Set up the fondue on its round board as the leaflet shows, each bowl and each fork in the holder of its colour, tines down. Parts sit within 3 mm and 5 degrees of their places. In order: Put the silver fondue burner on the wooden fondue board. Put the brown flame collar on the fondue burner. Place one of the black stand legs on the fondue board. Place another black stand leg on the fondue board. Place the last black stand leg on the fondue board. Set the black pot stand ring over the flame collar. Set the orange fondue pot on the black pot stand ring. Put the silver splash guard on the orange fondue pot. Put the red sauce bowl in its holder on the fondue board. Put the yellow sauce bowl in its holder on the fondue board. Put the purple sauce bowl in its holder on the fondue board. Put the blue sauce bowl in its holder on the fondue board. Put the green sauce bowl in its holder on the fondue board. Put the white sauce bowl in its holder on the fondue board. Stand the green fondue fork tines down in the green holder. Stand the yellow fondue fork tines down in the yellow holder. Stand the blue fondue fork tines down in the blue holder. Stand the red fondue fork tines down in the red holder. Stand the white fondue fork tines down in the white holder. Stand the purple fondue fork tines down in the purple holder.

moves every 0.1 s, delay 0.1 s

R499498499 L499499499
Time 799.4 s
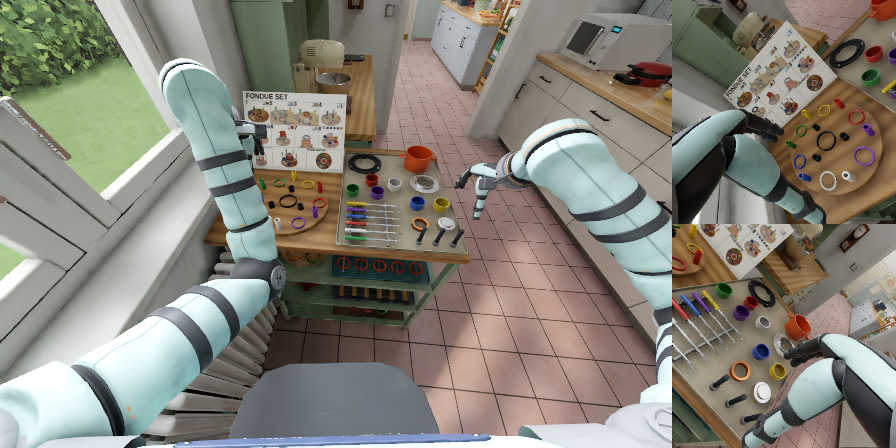C550 R573587345500600500498500600080t513490603i518589604m503590605e620574273 L453573360500600500502500400081t513510603i518411604m503410605e465587296 E499547

L499497499501500500500
L498491502503501500500
L497481507507501500500e486496508
L496469511511502500500e477494512
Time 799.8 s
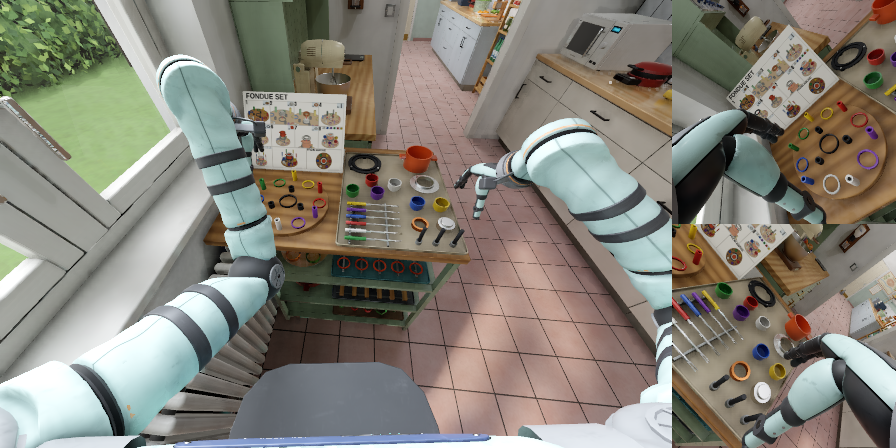C550 R573587345500600500498500600080t513490603i518589604m503590605e620574273 L452569362499600505501505400081t513510603i518411604m503410605e462586297 E499547

L496459513515504501500e470490516
L497451513517506502500e462486517
L499446510518509502500e454481517
L501443506518510502500e447475516
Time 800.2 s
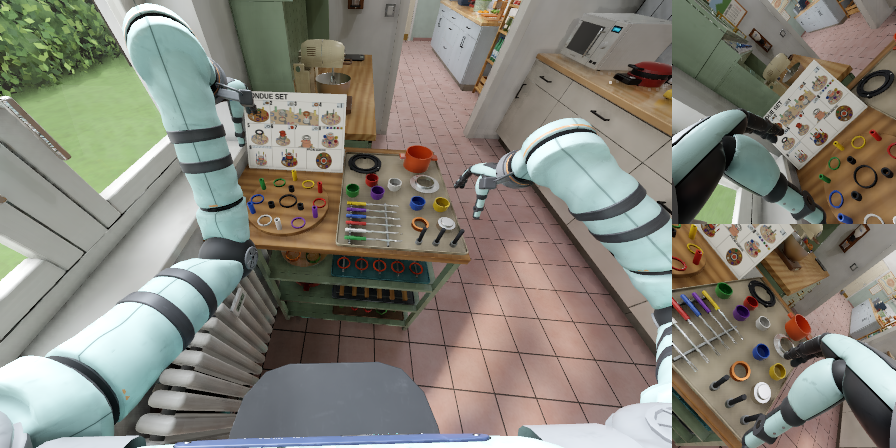C550 R573587345500600500498500600080t513490603i518589604m503590605e620574273 L452548368498596529492529405081t513510603i518411604m503410605e446579305 E499547

L502446501516511503500e442470513
L502451497513512504500e438465507
L501459492509512504500e436460500
L496469488504511503500e437457492
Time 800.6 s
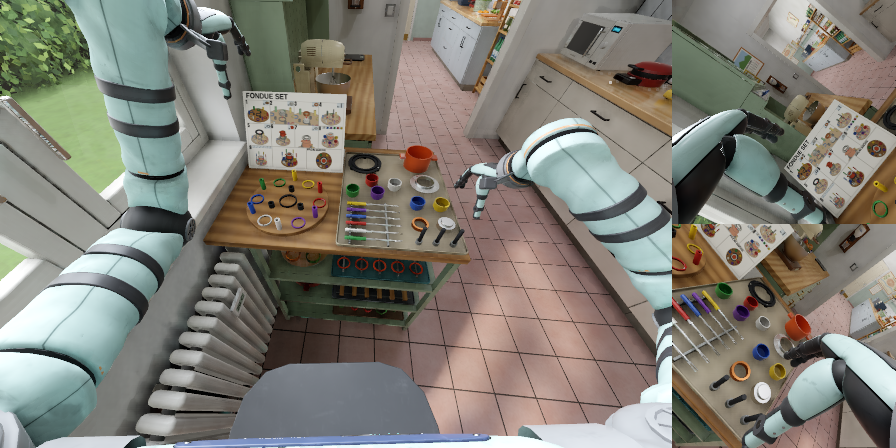C550 R573586345500600500498500600080t513490603i518589604m503590605e620574273 L453527369498588547474545415081t513510603i518411604m503410605e420563308 E499547

L490479486499509501500e440456484
L483487485495506499500e443456476
L476492484492502497500e449458470
L471494483490499494500e455460465
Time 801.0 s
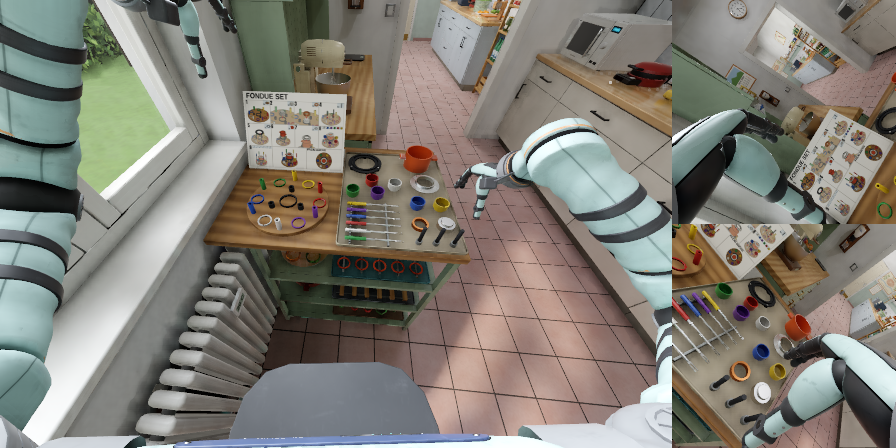C550 R573587345500600500498500600080t513490603i518589604m503590605e620574273 L447521363500591542467540414081t513510603i518411604m503410605e395544298 E499547

L468495482489497491500e460465462
L467496482489495489500e467470460
L469495483491493489500e474476463
L472496484492493490500e481483468
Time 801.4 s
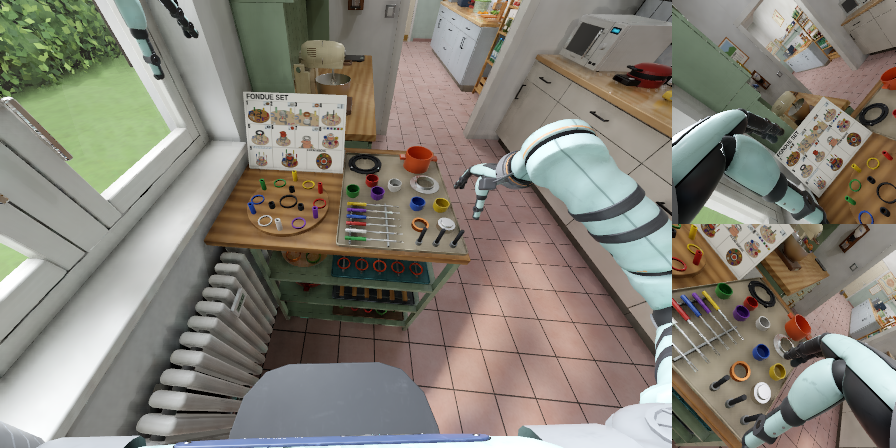C550 R573587345500600500498500600080t513490603i518589604m503590605e621574273 L434520355511595528479530407081t513510603i518411604m503410605e380530281 E499547

L477495487494494491500e486486473
L483496490496495492500e491492481
L491496493498497495500e495495489
L496498497e498499496
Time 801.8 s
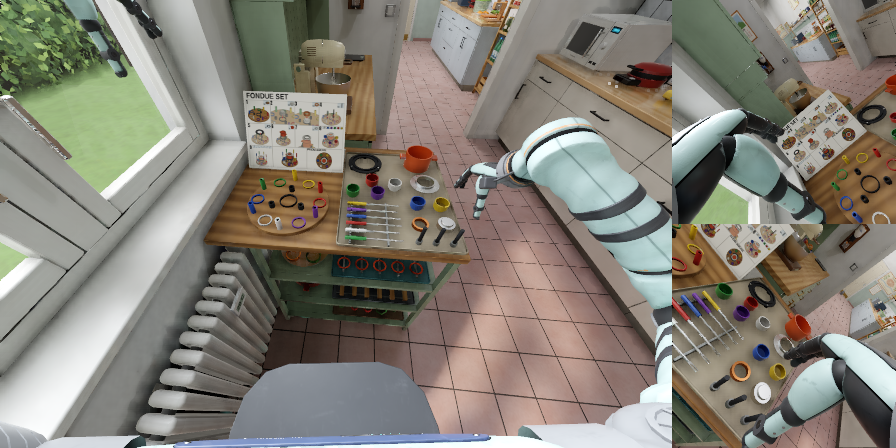C550 R573586345500600500498500600080t513490603i518589604m503590605e621574273 L426519351521595523490526404081t513510603i518411604m503410605e376526272 E499547

Le500500500
hold
hold
hold
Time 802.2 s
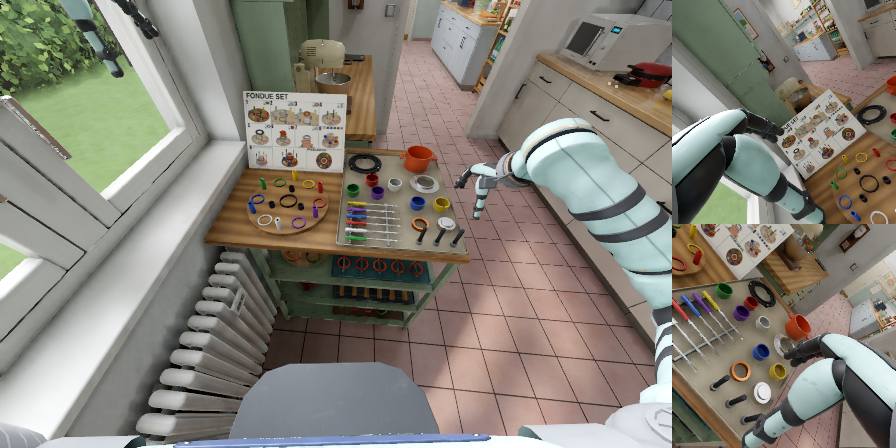C550 R573586345500600500498500600080t513490603i518589604m503590605e620574273 L426519351521595523490526404081t513510603i518411604m503410605e376526271 E499547

hold
L500498497
L500497497
hold
L500498498
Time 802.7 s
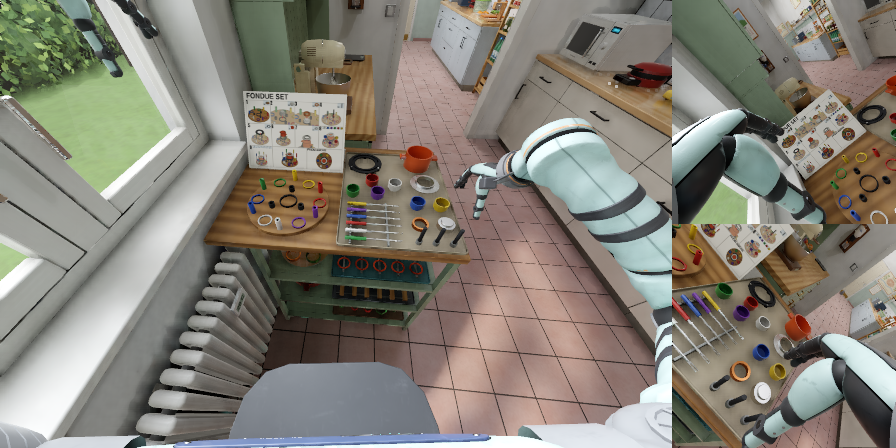C550 R573586345500600500498500600080t513490603i518589604m503590605e621574273 L426518350521595523490526404081t513510603i518411604m503410605e376525271 E499547

hold
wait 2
R498495500
R495488502501500501500
R492480505502500502500e498486511
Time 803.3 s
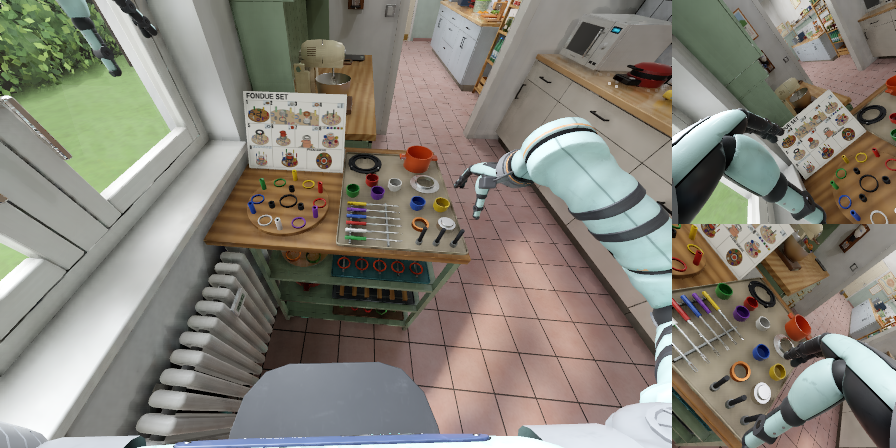C550 R573585346500600500498500600080t513490603i518589604m503590605e620573275 L426518350521595523490526404081t513510603i518411604m503410605e375525271 E499547

R488469508503501503500e498477515
R484459509504501504500e496471519
R482451508504501504500e495465520
R481443506505502505500e495458518
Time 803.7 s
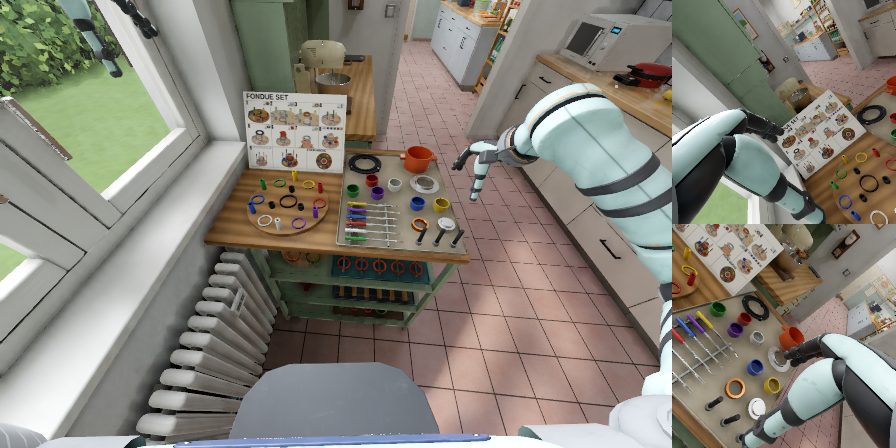C550 R567571350495600504499496600080t513490603i518589604m503590605e619560282 L426519350520595523490526404081t513510603i518411604m503410605e375526271 E499547

R481436502506504506500e494452514
R482430498506505507500e493449510
R484426492506505508500e493448504 Le501501502
R487427486507506510500e493449497
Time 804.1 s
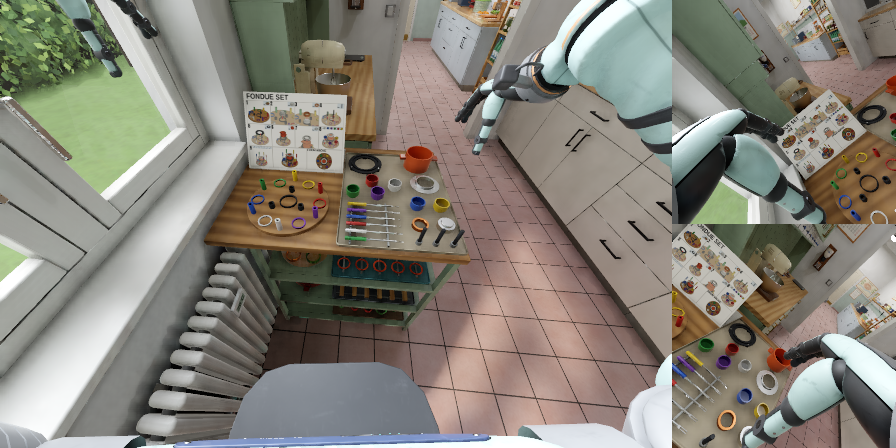C550 R558542351487598513506488599080t513490603i518589604m503590605e616537286 L426519350520595523490526404081t513510603i518411604m503410605e376526271 E499547

R489427481507507511500e495453491
R492429476507506511500e495455486
R495435473506506511500e496460482
R497441471505506512500e497467481
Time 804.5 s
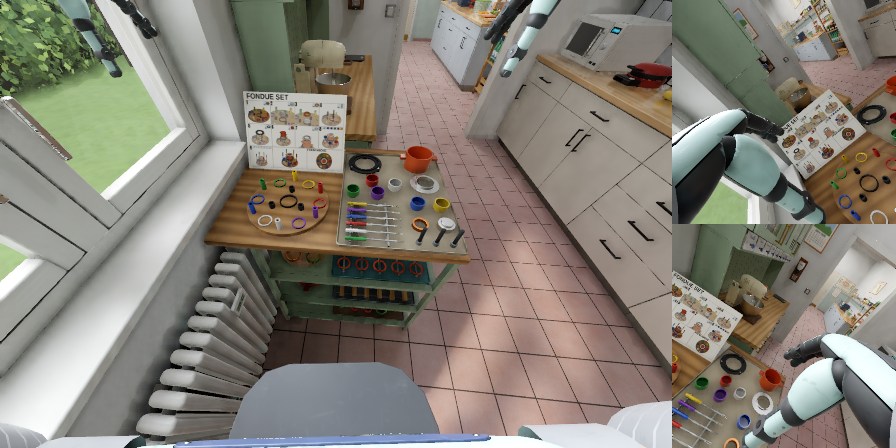C550 R553510343473593524519480596080t513490603i518589604m503590605e614516280 L426519350521595523490526404081t513510603i518411604m503410605e376526271 E499547

R498450471505504511500e498474481
R499459474505503510500e499480483 L501499499
R500468478503503508500e500486486
R501478484502502506500e500490490
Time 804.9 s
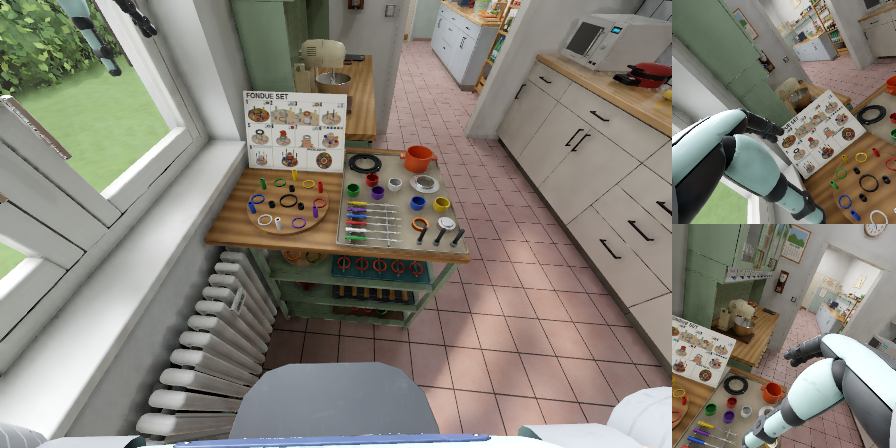C550 R552489332461586533529478593080t513490603i518589604m503590605e614506272 L426518350521595523490526404081t513510603i518411604m503410605e376525271 E499547

R501487491e501496494
R500494496501500501500
R500498498
hold
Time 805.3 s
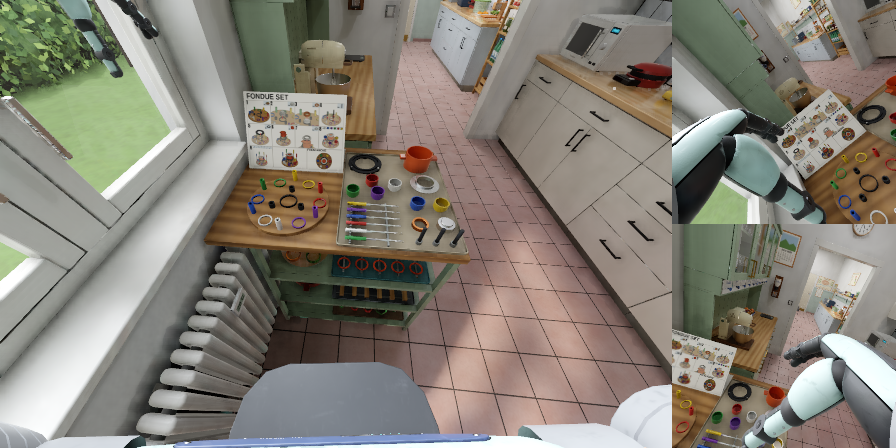C550 R552485328458584535531477592080t513490603i518589604m503590605e614505271 L426519351521595523490526404081t513510603i518411604m503410605e376526271 E499547

hold
hold
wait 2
R501498497
hold
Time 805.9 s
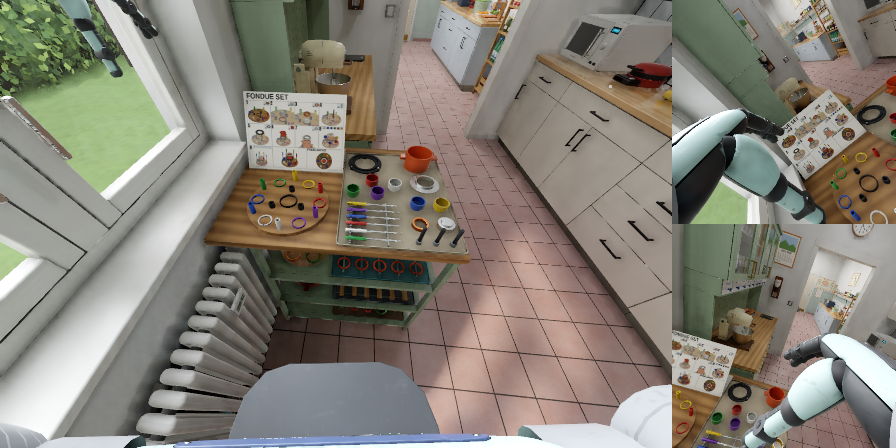C550 R552485328458584535531477592080t513490603i518589604m503590605e614505271 L426519350521595523490526404081t513510603i518411604m503410605e376526271 E499547

hold
hold
E497494
E489477
E480460
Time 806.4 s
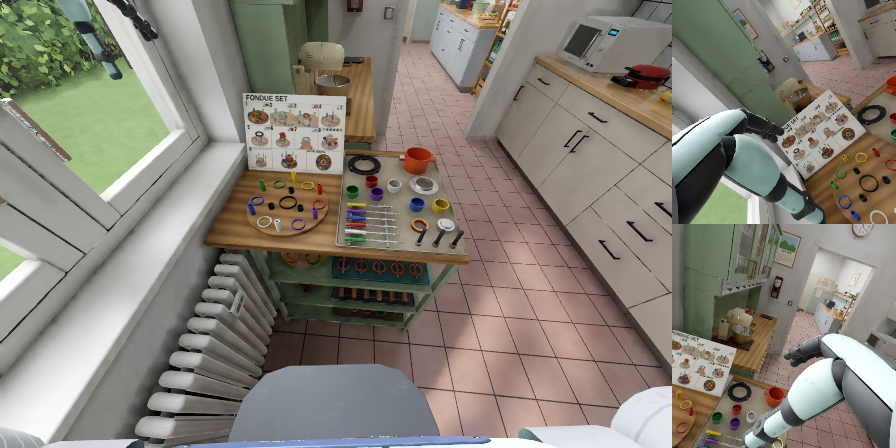C548 R551485328457584534530477593080t513490603i518589604m503590605e613506272 L424519349520595524491526404081t513510603i518411604m503410605e375526269 E498545

E478456
hold
hold
hold
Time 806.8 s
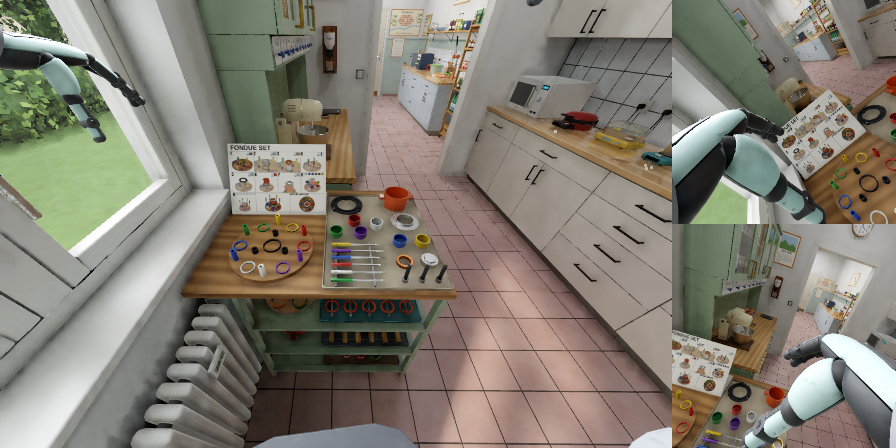C539 R544488330455584531523477595080t513490603i518589604m503590605e610509278 L416522341518595525498526403081t513510603i518411604m503410605e373529258 E494537

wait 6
Li501500500m501500500
Li502500500
Lm502500500
hold
hold
hold
hold
B501499500
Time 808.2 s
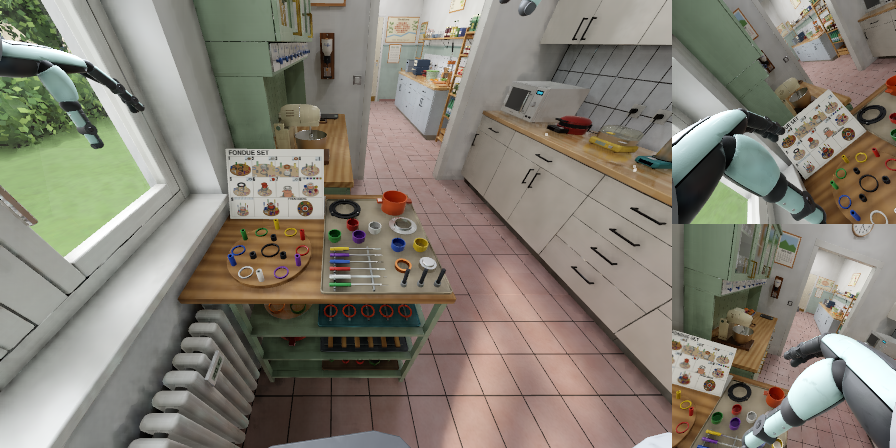C539 R543488330455584531523477595080t513490603i518589604m503590605e610509278 L416522341518595525498526403081t513510603i520411604m505411605e372529258 E494536

B507495498
B516489496
B525483494
B533477491
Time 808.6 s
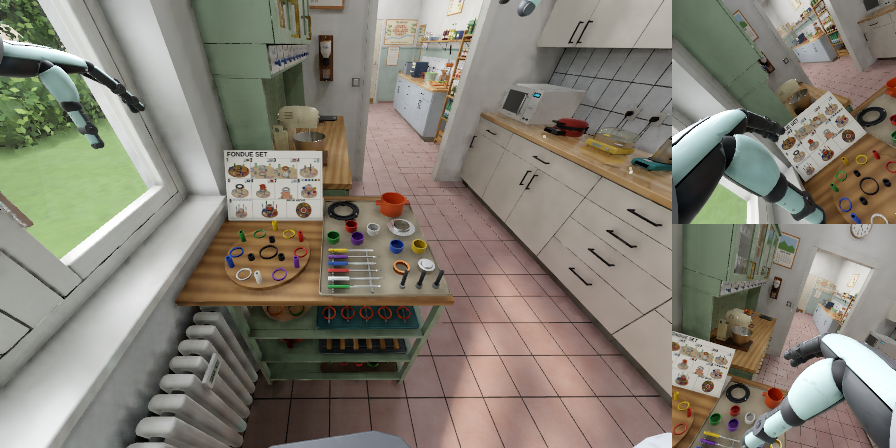C539 R543488330455584531523477595080t513490603i518589604m503590605e613509282 L416522342519595526498526404081t513510603i520411604m505411605e375529263 E494536

B541472489
B546468488
B550465487
B552464486
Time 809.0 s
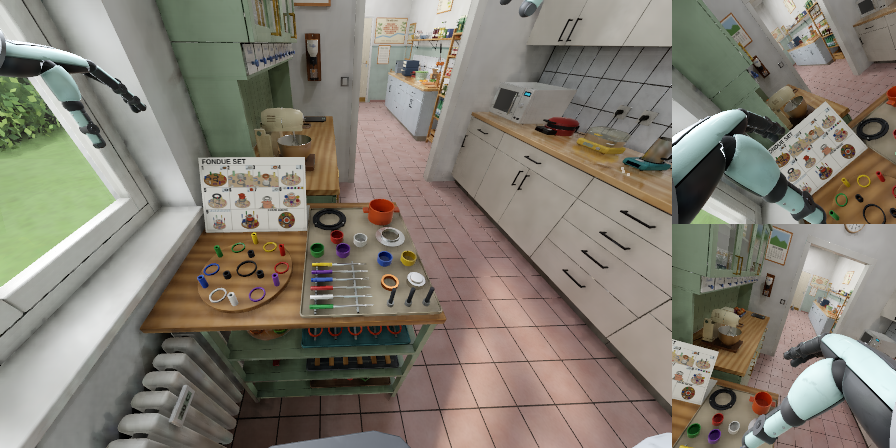C539 R544489330455584531523478595080t513490603i518589604m503590605e612509281 L416522341518595525498526403081t513510603i520411604m505411605e375529262 E494536

B551464486
L500497497500500500500 B549466487
L501497496 B545469488
L500498496 B539472489
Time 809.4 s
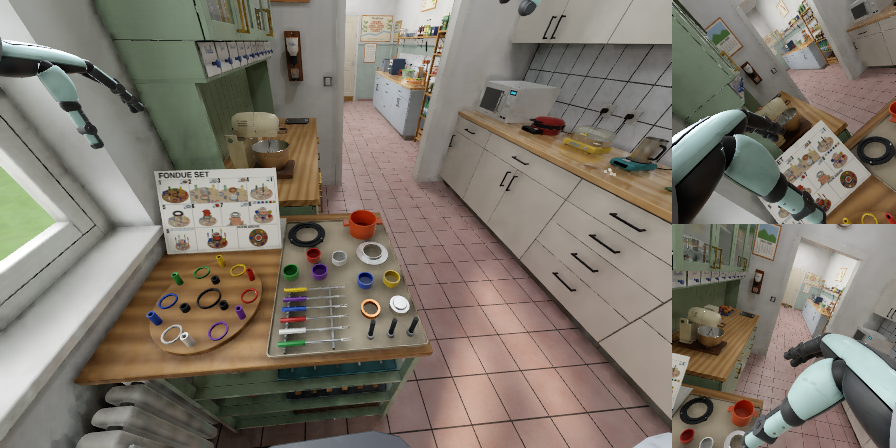C539 R543489330455584531523478595080t513490603i518589604m503590605e611509279 L416522341518595525498525403081t513510603i520411604m505411605e374529260 E494536

B532477492
B524484494
B514491496
hold
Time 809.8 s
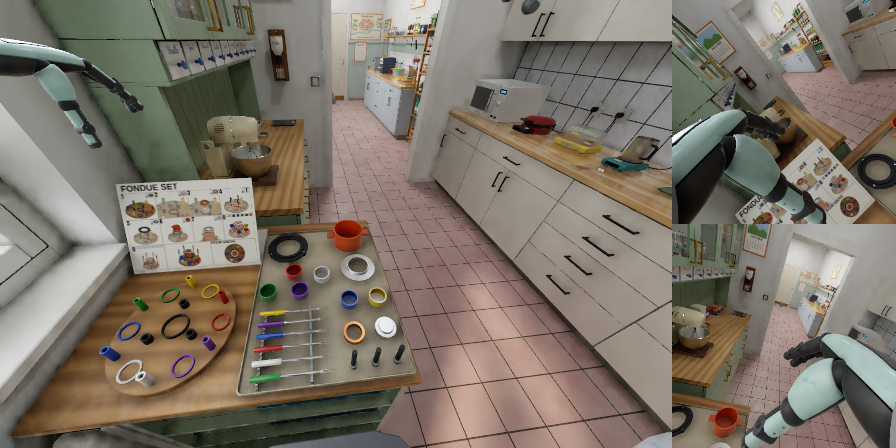C539 R543489329454584531523478595080t513490603i518589604m503590605e609508276 L416522340518595524498525403081t513510603i520411604m506411605e371529255 E494536

hold
hold
hold
hold
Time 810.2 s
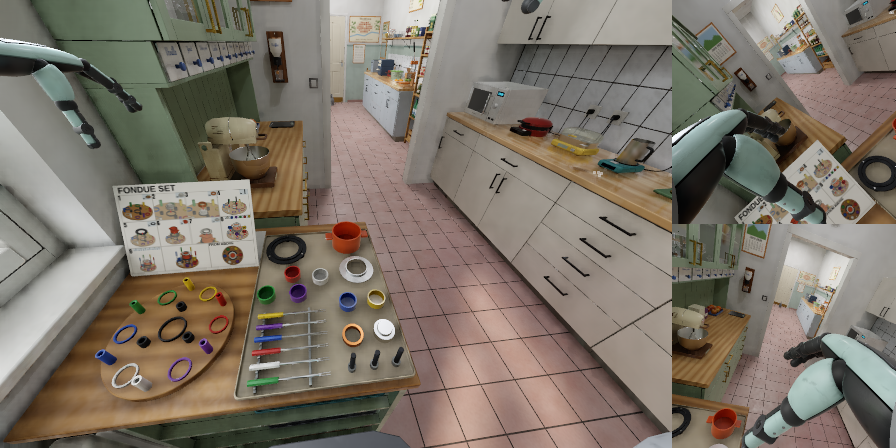C539 R543488329455584531523477595080t513490603i518589604m503590605e611509279 L416522341519595525498526403081t513510603i520411604m505411605e373529259 E494536

hold
hold
hold
hold
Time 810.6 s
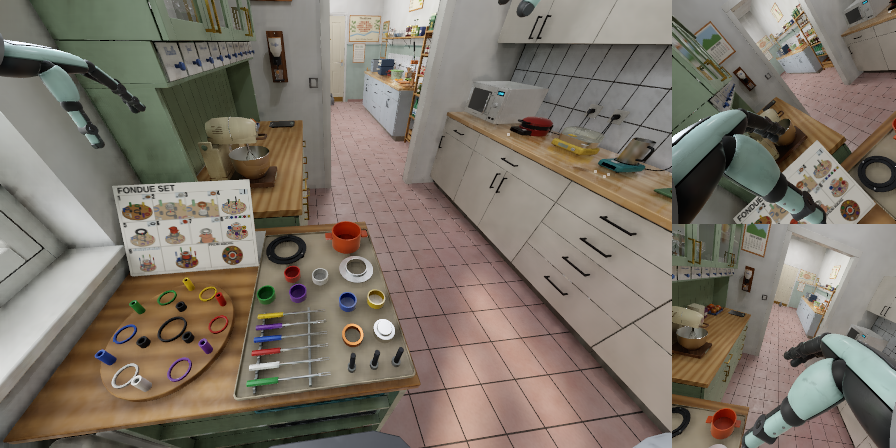C539 R543489330455584531523478595080t513490603i518589604m503590605e609509277 L416522341518595524498525403081t513510603i520411604m505411605e372529257 E494536

hold
R500499499 L500500499
R501504501e500504501 L501504501e500505502
R501511502e500510500 L501510501e500510502
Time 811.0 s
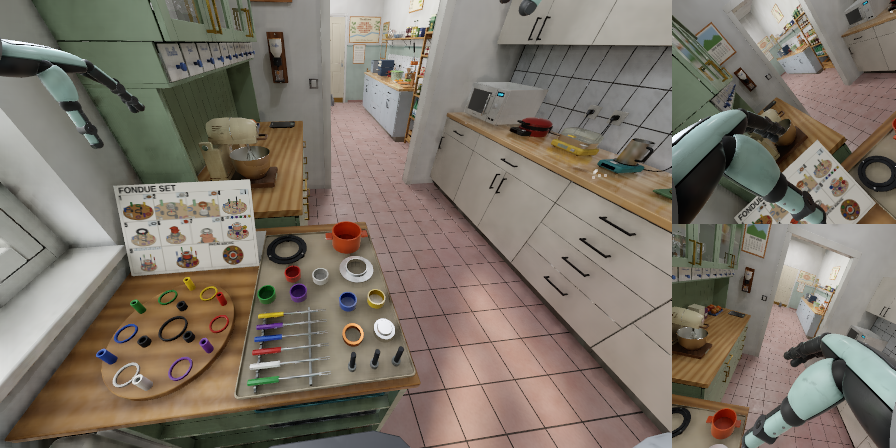C539 R543488330455584531523477595080t513490603i518589604m503590605e610509279 L416522341518595525498526403081t513510603i520411604m506411605e373530258 E494536

R501516501e500516501 L501516501e499517502
R500520500e500520502 L500520500e498521502
R500524499500500500500e502523502 L500524499500500500500e497522501
R500524498e502523503 L500524499e498522502
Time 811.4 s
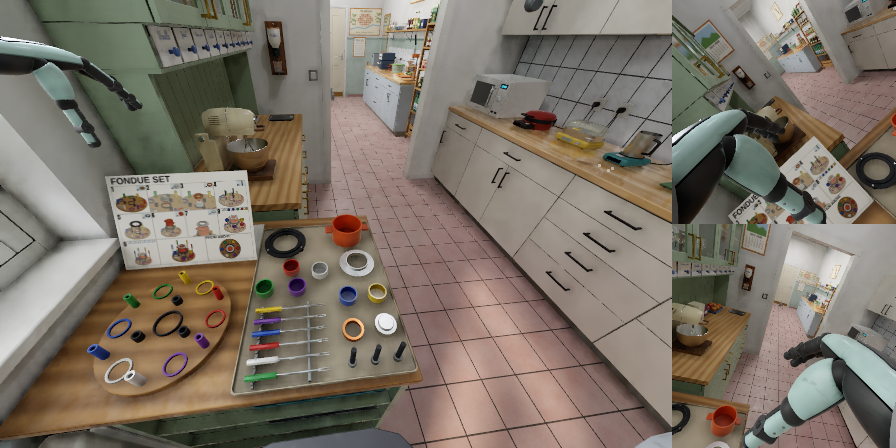C540 R543489328455584531523478595080t513490603i518589604m503590605e611510275 L416523339518595525498525403081t513510603i520411604m506411605e372530255 E494536

R500519498e500520504 L500519499e498520502
R500518499e500519504 L500518498e499519503
R501517499499500500500e499519505 L501517498499500500500e499519503
R501517499e499520505 L500518499e499520504
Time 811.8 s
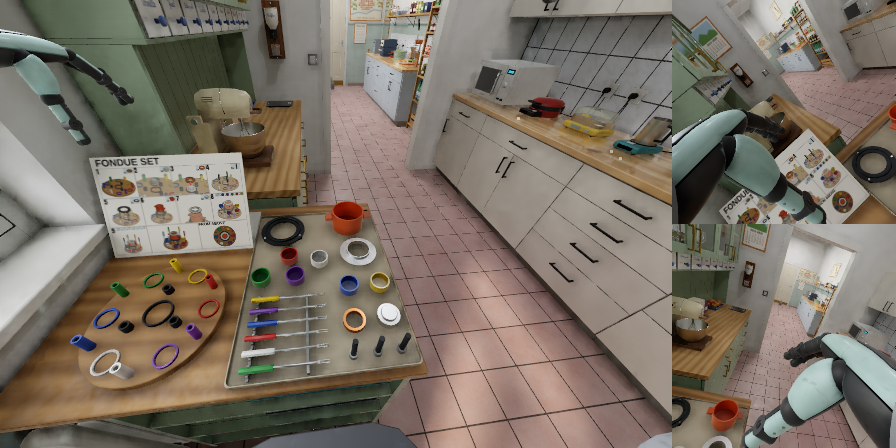C542 R544490324455584530523478595080t513490603i518589604m503590605e612509273 L417523335518595524498525403081t513510603i520411604m505411605e371529252 E494536

R500518499e500521506 L500518500e498521504
R500518499e500520505 L501517499e498520503
R500517499e500520505 L501516498e498520503
R501517498e499521506 L500517498e498521503
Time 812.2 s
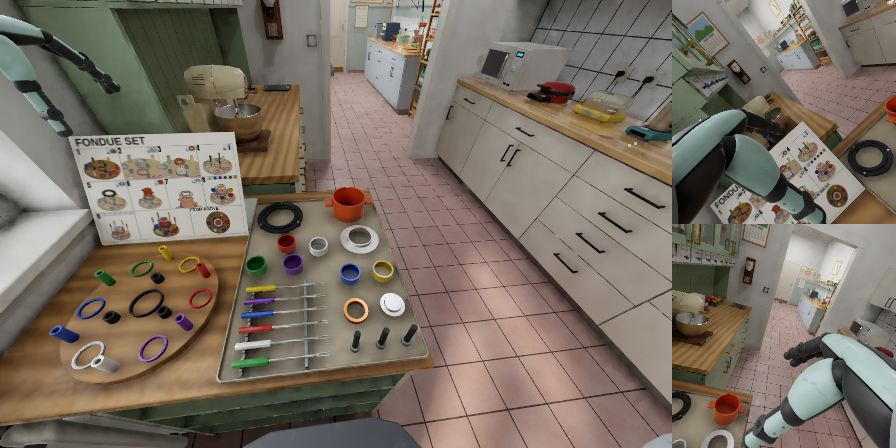C544 R544488319455584530523478595080t513490603i518589604m503590605e613508270 L417522330518595524498524403081t513510603i520411604m505411605e371528248 E494536

R501518498e500522506 L500518499e498521503
R500518498e499522506 L501518499e498521504
R500518497e499522507 L501517498e498522504
R501516496e499522507 L500515497e498523504
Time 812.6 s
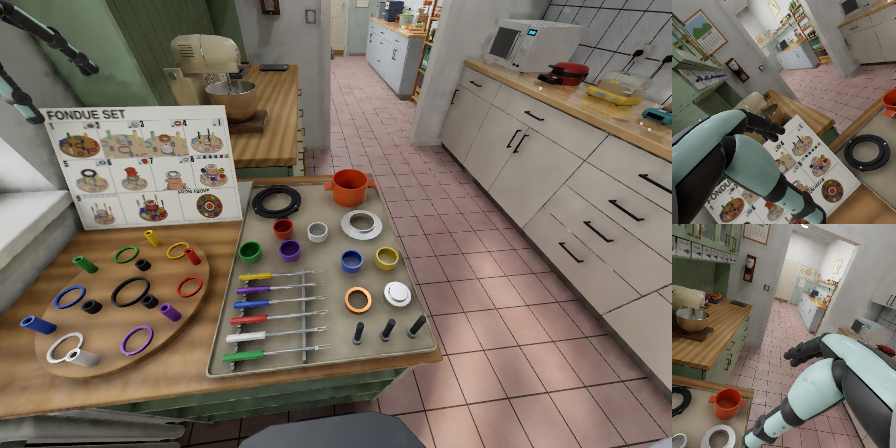C547 R545486313455584530523478595080t513490603i518589604m503590605e613506267 L418519324518595524498525403081t513510603i520411604m506411605e371526243 E494536

R501510496501500500500e496518508 L500510496501500500500e499521506
R500504495e497511505 L501503496e500513505
R500499496 L501499497
L501497497
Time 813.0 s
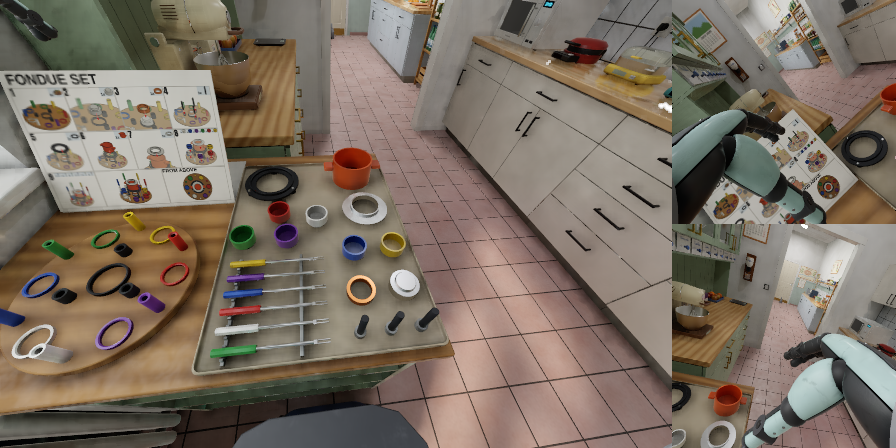C550 R546480307455584531523478595080t513490603i518589604m503590605e612502263 L419514318518595525498525403081t513510603i520411604m505411605e371522239 E494536

hold
R501500499
hold
L506499499500502500500t500496501i500508501m500505500
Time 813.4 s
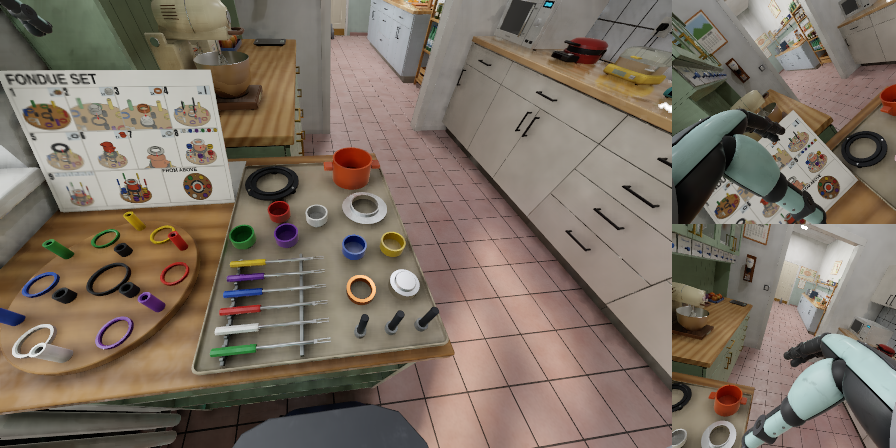C549 R546481307455584531523477595080t513490603i518589604m503590605e613502264 L419514318518595525498525403081t513510603i520411604m506411605e371523240 E494536

L518497496500505501500
L532500494499508503500t500496501m500505500
L543509493498511504500t500494500i500503500m500505500
L549517492498512503500t500496501m500501500
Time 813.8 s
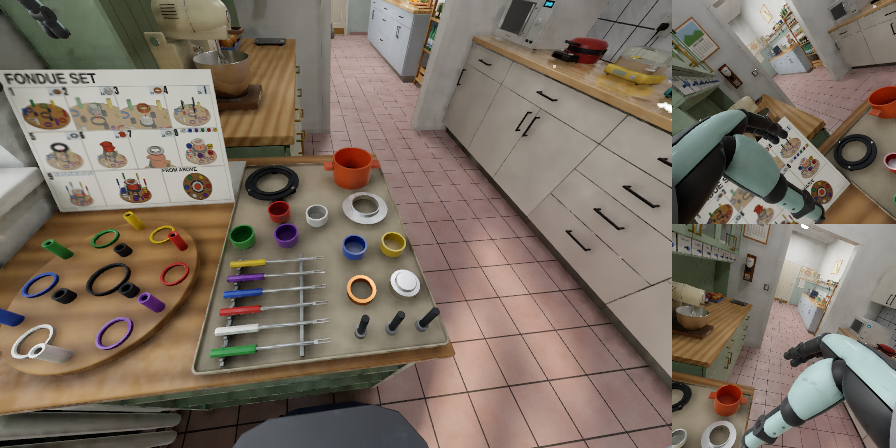C549 R546481307455584531523478595080t513490603i518589604m503590605e613502263 L429515317518596522488524404077t513506604i520419605m505416605e374522246 E494536

L549522492499512503500t500486502i500506501m500506500
L548524492499513503500t500499500i500501500m500501500
L547525491498513503500t500490500i500505500m500506500
L547526491498512503500t500505499i500497500m500501500
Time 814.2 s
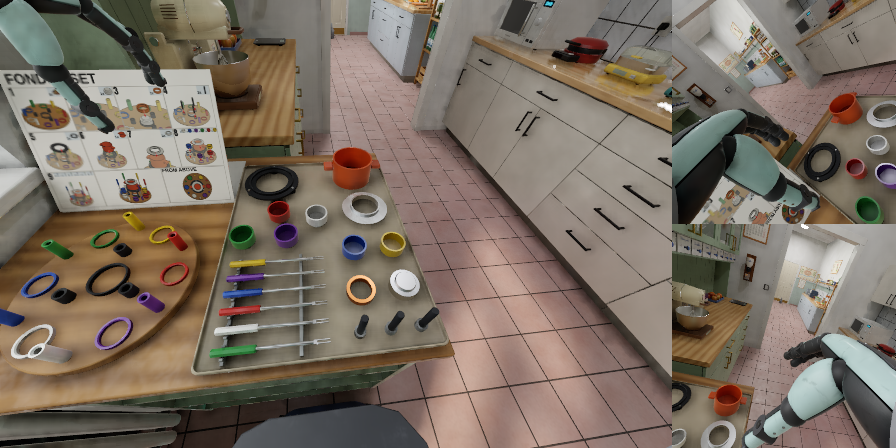C549 R546481307455584531523478595080t513490603i518589604m503590605e612502263 L450525313516597517469521407065t513498606i520423606m505420605e378524257 E494536

L547527492499512503500t500504499m500499500
L546527492499512503500m500498500
L545528492498512503500
L545528492498512502500e528517534
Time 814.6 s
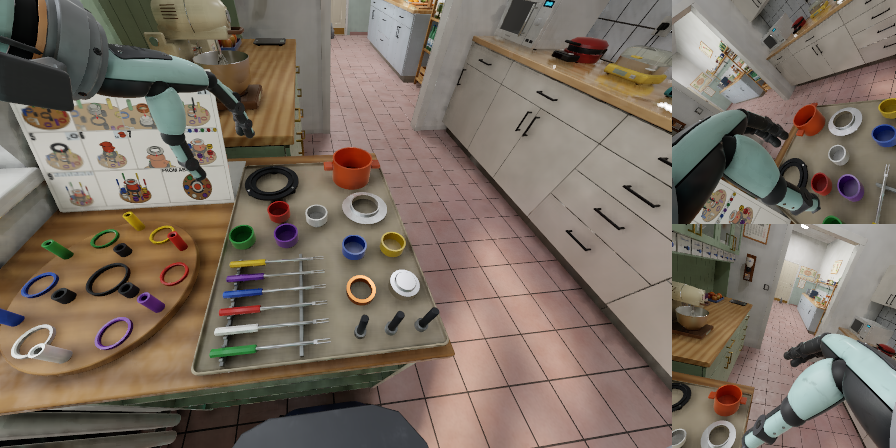C549 R546481307455584531523478595080t513490603i518589604m503590605e612502263 L471538310513599512452516414069t513501605i520420606m505420605e388527272 E494536

L545528492499512502500
L545530492499512503500
L544530492499511503500
L543530492499511502500
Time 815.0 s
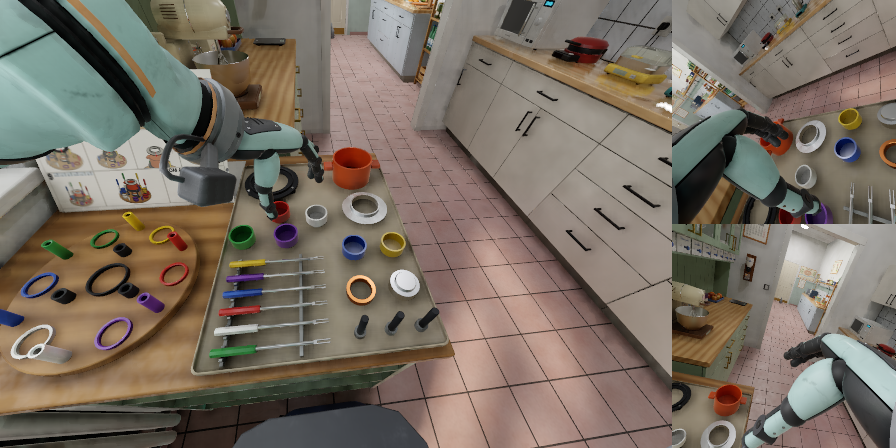C549 R546481307455584531523478595080t513490603i518589604m503590605e612502263 L491552307509599507436511424070t513502604i520420606m505420605e403533285 E494536

L543530492498511502500
L542531492499511503500
L542532493499511503500e539528515
L541533493499511502500
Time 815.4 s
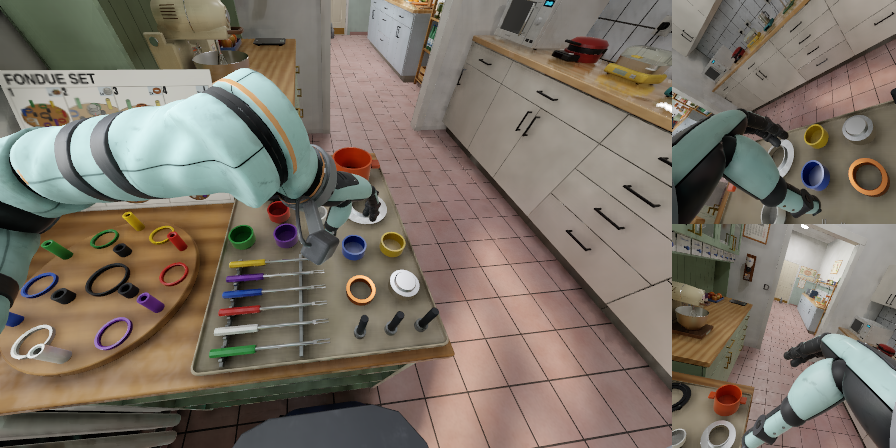C549 R546481307455584531523478595080t513490603i518589604m503590605e612502263 L510566303505600503424506436070t513502604i520420606m505420605e420542294 E494536

L540534493499510502500
L537535493499510502500
L534535494500509502500
L527531496500507501500
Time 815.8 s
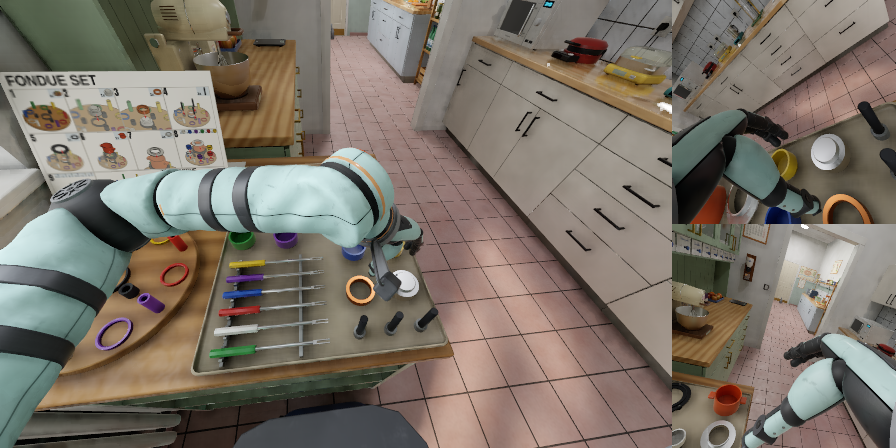C549 R546481307455584531523478595080t513490603i518589604m503590605e612502263 L528582300501600500414501449070t513502604i520420606m505420605e437554296 E494536

L515523497500504500500
L506515499500502500500
L501506500
hold
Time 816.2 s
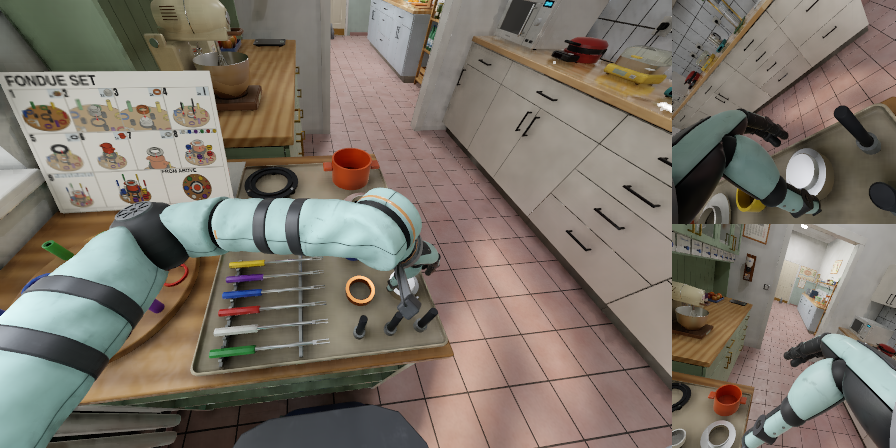C549 R546481307455584531523478595080t513490603i518589604m503590605e612502263 L535592300499600500411499454070t513502604i520420606m505420605e441559295 E494536

L499499499
hold
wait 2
L498498500
hold
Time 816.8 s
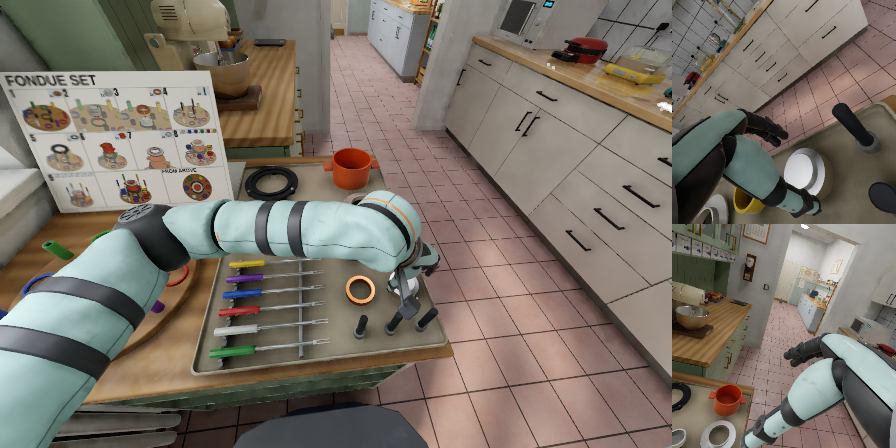C549 R546481307455584531523478595080t513490603i518589604m503590605e612502263 L535592300500600500411500454070t513502604i520420606m505420605e441559295 E494536

hold
L498507500
L497515501t500497500m500503500
L497514501t500495500i500503499m500505500
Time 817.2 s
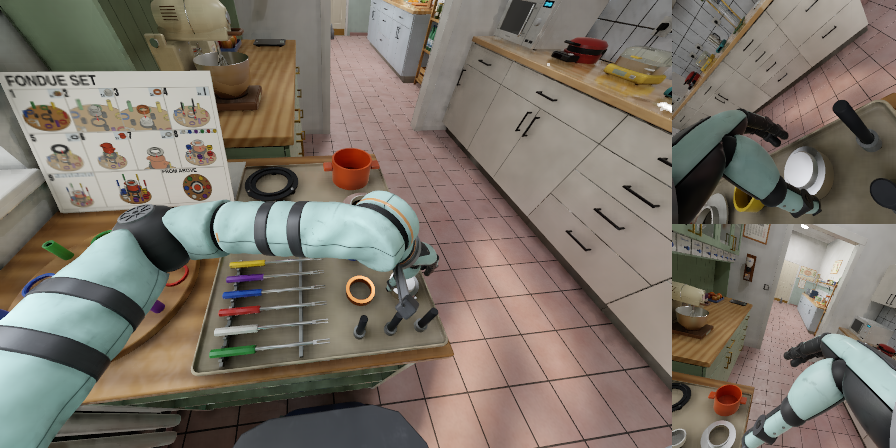C549 R546481307455584531523478595080t513490603i518589604m503590605e612502263 L534595300500600500411500454070t513502604i520420606m505420605e440562295 E494536

L498511499t500495500m500505500
L499506499t500495500m500505500
Lt500495500i500505500m500505500
Lt500495500i500506500m500505500
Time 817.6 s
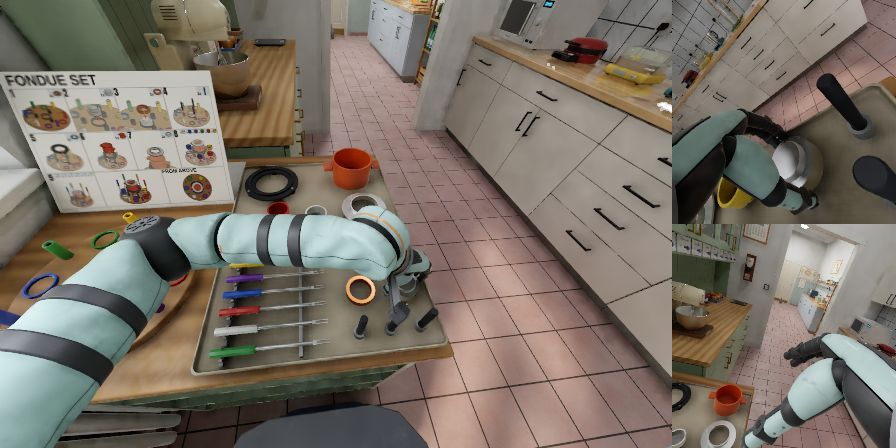C549 R546481307455584531523478595080t513490603i518589604m503590605e612502263 L534599301500600500411500454060t513496605i520423605m505426605e439564294 E494536

Lt500495500i500506500m500505500
Lt500496500i500505500m500502500
Lt499500500i500501500m500501500
Lt500493500i500504500m500503499
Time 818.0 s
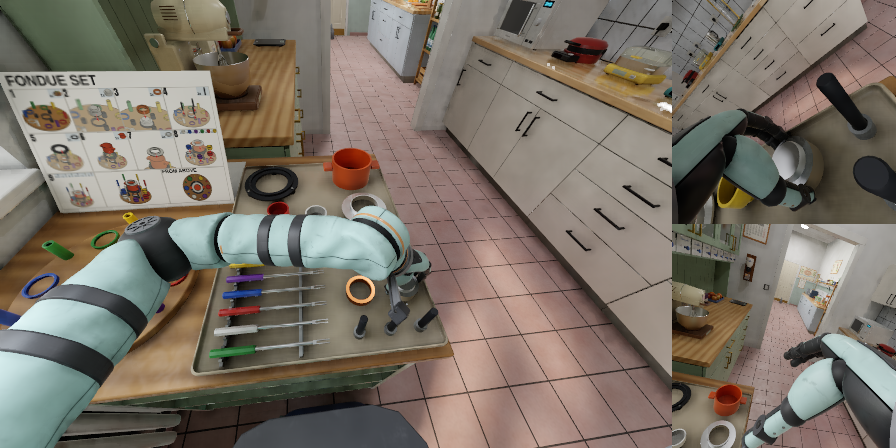C549 R546481307455584531523478595080t513490603i518589604m503590605e612502263 L534599301500600500411500454053t513494605i520428605m505429605e439564294 E494536

Lt500485499i500507500m500507499
Lt501479498i500510500m500510499
L499497499m500509499
L497489499t502480497i499511499m500510498
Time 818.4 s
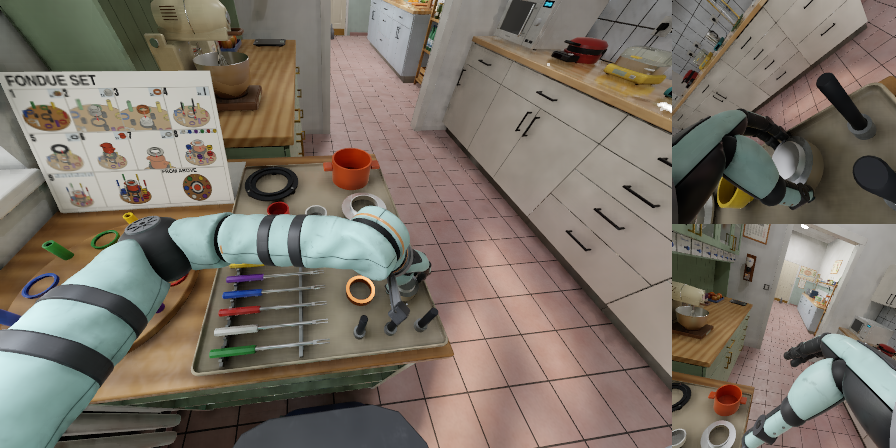C549 R546481307455584531523478595080t513490603i518589604m503590605e612502263 L534599301500600500411500454050t513492605i520429605m505430605e439564294 E494536

L494479499
L480473499e483488502
L465470498
L454474499
